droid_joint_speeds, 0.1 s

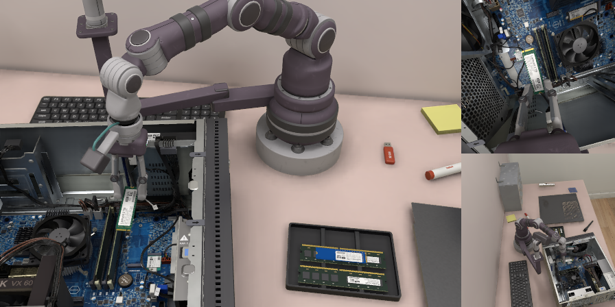R joints 59 52 -7 57 -13 65 140, 182 -321 127, 4 -9 -99, -19 -98 8, 21. Camera 699 -255 649, -73 12 -67, 17 98 -1

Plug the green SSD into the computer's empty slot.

[0.00, 0.49, -0.02, -0.18, 0.10, -0.21, -0.10, 0.90]
